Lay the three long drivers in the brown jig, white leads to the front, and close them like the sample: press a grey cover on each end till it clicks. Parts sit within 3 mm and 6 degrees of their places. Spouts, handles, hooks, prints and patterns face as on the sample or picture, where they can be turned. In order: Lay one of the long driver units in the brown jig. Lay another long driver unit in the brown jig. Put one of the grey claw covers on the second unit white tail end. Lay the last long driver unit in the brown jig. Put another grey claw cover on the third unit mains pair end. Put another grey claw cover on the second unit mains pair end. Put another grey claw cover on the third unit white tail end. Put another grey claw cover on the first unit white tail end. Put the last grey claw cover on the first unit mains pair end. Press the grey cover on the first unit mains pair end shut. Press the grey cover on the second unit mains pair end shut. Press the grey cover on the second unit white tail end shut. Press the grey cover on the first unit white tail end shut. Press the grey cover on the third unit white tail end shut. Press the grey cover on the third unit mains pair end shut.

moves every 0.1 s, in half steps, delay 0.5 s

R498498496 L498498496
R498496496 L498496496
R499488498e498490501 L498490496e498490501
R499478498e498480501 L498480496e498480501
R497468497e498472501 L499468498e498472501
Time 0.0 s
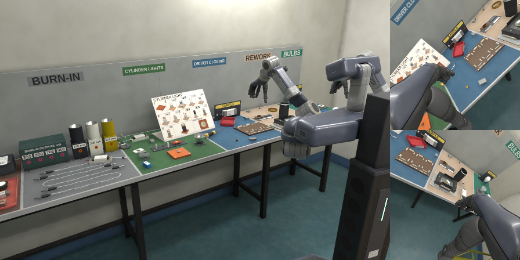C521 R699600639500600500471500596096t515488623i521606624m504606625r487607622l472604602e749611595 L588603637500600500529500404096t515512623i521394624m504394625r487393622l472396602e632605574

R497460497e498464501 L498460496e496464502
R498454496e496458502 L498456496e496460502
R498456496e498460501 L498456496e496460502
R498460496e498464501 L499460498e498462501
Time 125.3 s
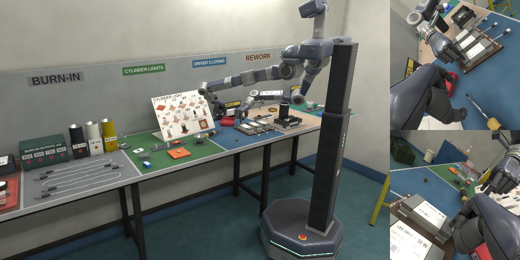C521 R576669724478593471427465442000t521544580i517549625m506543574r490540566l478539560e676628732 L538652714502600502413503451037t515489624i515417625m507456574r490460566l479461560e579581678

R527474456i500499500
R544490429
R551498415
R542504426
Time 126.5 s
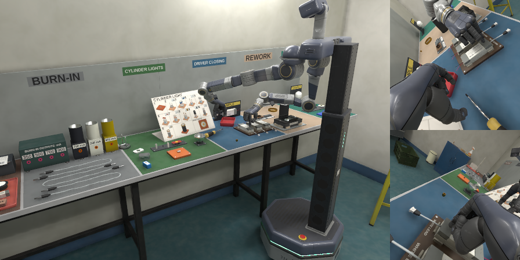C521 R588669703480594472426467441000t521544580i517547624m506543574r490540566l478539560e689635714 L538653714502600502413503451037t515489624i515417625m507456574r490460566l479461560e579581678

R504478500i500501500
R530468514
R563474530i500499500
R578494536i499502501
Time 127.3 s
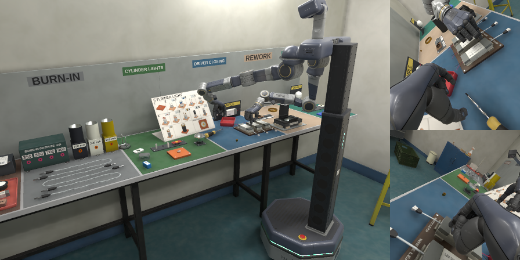C521 R594665707480594472426467441000t521544580i518547624m506543574r490540566l478539560e692636710 L537653714502600502413503451037t515489624i515417625m507456574r490460566l479461560e579581678

R500538500i500499500
R503538501i500499500
R502532499
R499504498i500499500
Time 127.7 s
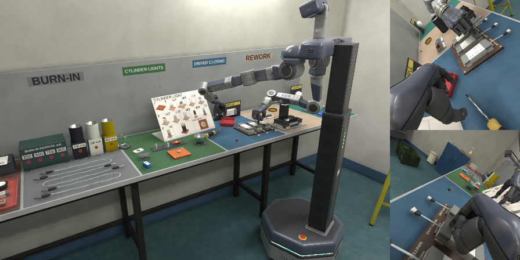C521 R604668712480594472426467442000t521544580i517548625m506543574r490540566l478539560e695636702 L538652714502600502413503451037t515489624i515417625m507456574r490460566l479461560e579581678

R499478498i500498499
R498474496i501497499
R503482497
hold
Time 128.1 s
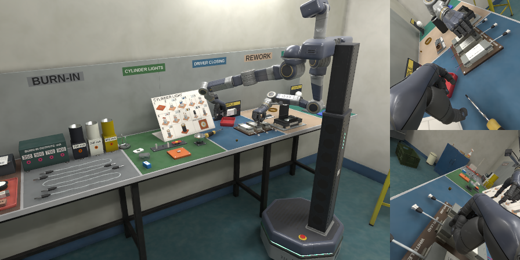C521 R604669712478593471427465442000t521544580i517550625m506543574r490540566l478539560e694636703 L538652713502600502413503451037t515489624i515417625m507456574r490460566l479461560e579581678

hold
R531496517
R562492534
R575500540
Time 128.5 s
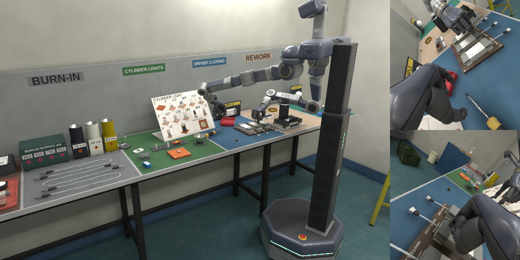C521 R604666712480594472426467441000t521544580i518546624m506543574r490540566l478539560e694636703 L537653714502600502413503451037t515489624i515417625m507456574r490460566l479461560e579581678

R572512537
R544520523
R517526508
R503534501
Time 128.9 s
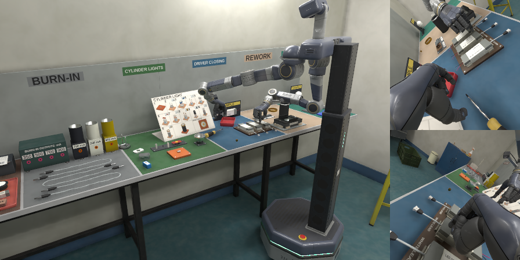C521 R611665716480594472426467442000t521544580i518546624m506543574r490540566l478539560e695636699 L538653714502600502413503451037t515489624i515417625m507456574r490460566l479461560e579581678

R500536500
R502538499i499502501
R501532497
R499506498i499502501
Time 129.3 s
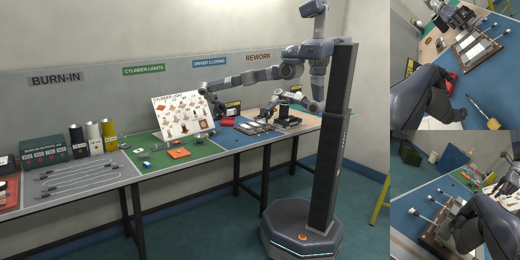C521 R620668721480594472426467441000t521544580i518546624m506543574r490540566l478539560e695636695 L538652714502600502413503451037t515489624i515417625m507456574r490460566l479461560e579581678

R496478500
R485470517
R479476537
R467490562i500499500e491496593
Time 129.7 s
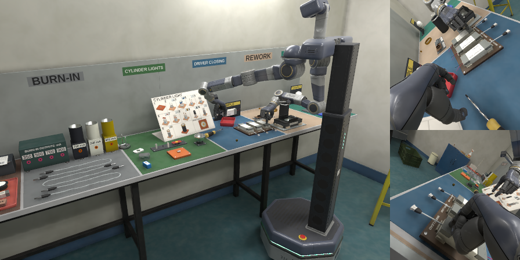C521 R621669721478593471427465442000t521544580i517548625m506543574r490540566l478539560e695636696 L538652713502600502413503451037t515489624i515417625m507456574r490460566l479461560e579581678

R457498579
R463506576
R471510554i500501500
R485516526
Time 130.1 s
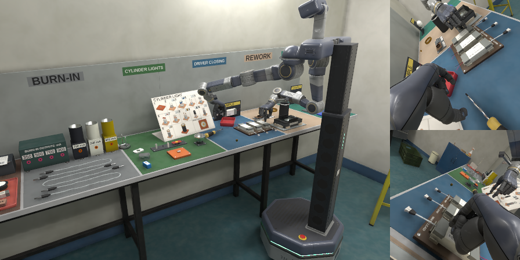C521 R617665726481594472426467441000t521544580i517548625m506543574r490540566l478539560e694636702 L537653714502600502413503451037t515489624i515417625m507456574r490460566l479461560e579581678

R497522503
R501532497
R501538497i499503501
R504540498
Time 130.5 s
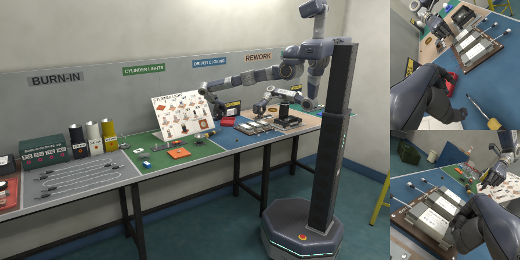C521 R609666741481594471426467441000t521544580i517547624m506543574r490540566l478539560e691634721 L538653714502600502413503451037t515489624i515417625m507456574r490460566l479461560e579581678

R501534497
R498506496
R498476496
R498456496
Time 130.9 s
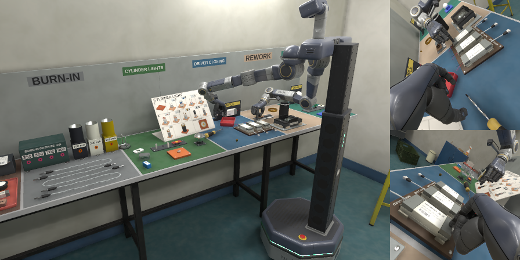C521 R608669742479593471427465442000t521544580i517548624m506543574r490540566l478539560e690633722 L538652713502600502413503451037t515489624i515417625m507456574r490460566l479461560e579581678

R503446497i501496499
R505434502i501496499
R504424509i500497499
R503434512
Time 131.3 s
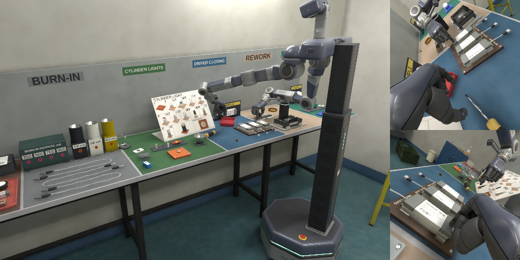C521 R608667742480594471426467441000t521544580i517551625m506543574r490540566l478539560e690633722 L538653714502600502413503451037t515489624i515417625m507456574r490460566l479461560e578582678

R499454509i500501500
R500476504
Ri500502501
hold
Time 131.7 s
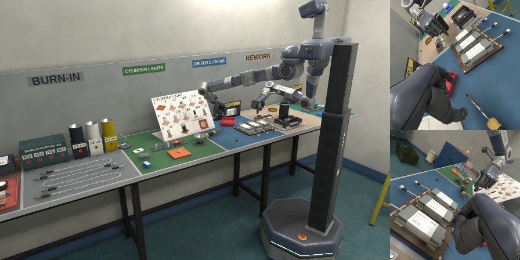C521 R609653743480594472426467441000t521544580i517547624m506543574r490540566l478539560e690632725 L538652714502600502413503451037t515489624i515417625m507456574r490460566l479461560e579581678

hold
hold
hold
hold
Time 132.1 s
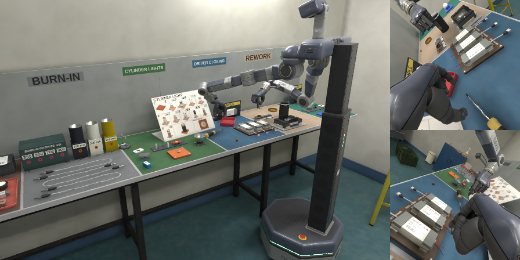C521 R609647745480594472426467441000t521544580i518546624m506543574r490540566l478539560e689631728 L538653714502600502413503451037t515489624i515417625m507456574r490460566l479461560e579581678

hold
R501500497
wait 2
Rt499500502i499503501
Rt499498518i498518504
Rt497481539i497538504
Rt495458541i498550499l501500500
Rt495447526i500542496
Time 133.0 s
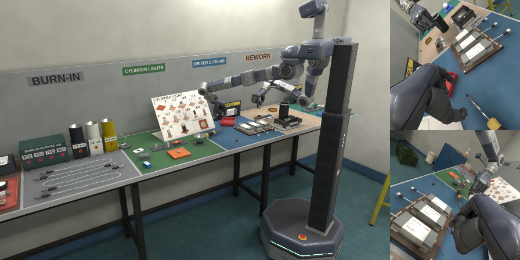C521 R609647745480594472426467441000t521544580i518547624m506543574r490540566l478539560e689631728 L538652714502600502413503451037t515489624i515417625m507456574r490460566l479461560e579581678

Rt497462508l501500500
Rt499480499
Rt500492498i500503499
Rt500496499
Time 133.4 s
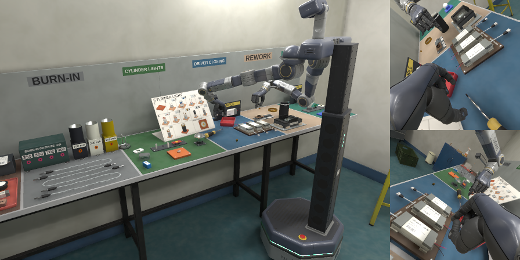C521 R609647745480594472426467441017t518529616i515581629m506543574r490540566l478539560e689631728 L538652714502600502413503451037t515489624i515417625m507456574r490460566l479461560e579581678

hold
hold
hold
hold
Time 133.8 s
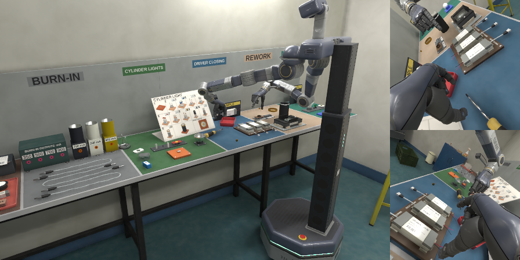C521 R609647745480594472426467441070t515490624i516605624m506543574r490540566l478539560e689631728 L538652714502600502413503451037t515489624i515417625m507456574r490460566l479461560e579581678

hold
hold
hold
hold
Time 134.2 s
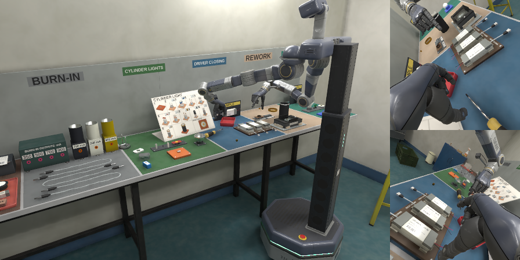C521 R609647745480594472426467441071t515488623i515606624m506543574r490540566l478539560e689631728 L538652714502600502413503451037t515489624i515417625m507456574r490460566l479461560e579581678

hold
hold
hold
hold
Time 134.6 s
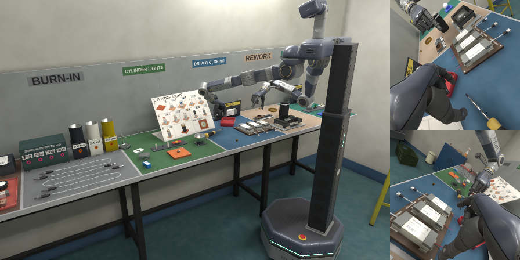C521 R609647745480594472426467441071t515488623i515606624m506543574r490540566l478539560e689631728 L538652714502600502413503451037t515489624i515417625m507456574r490460566l479461560e579581678

done
